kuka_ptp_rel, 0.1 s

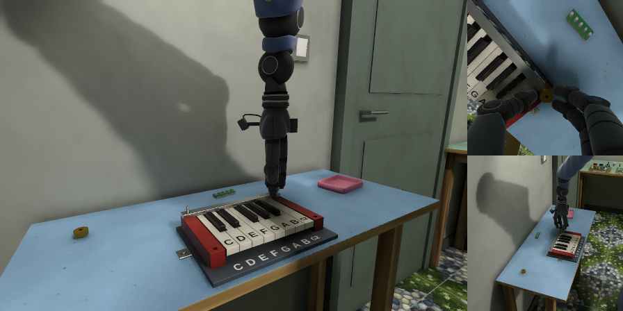R joints 119 20 113 124 48 6 -106, 334 -727 869, -1 0 -100, -56 -83 1, 27, tips 0 -26 177, 15 23 178, -15 24 178. Torso joints 666. Base. Camera 608 -241 1047, -33 -92 -20, -94 34 -1

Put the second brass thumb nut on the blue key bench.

PTP_REL {A1 0.95, A2 0.22, A3 0.40, A4 0.15, A5 -1.19, A6 0.16, A7 10.16}
GRIP(27.2)
SET_torso({t1 -0.9})
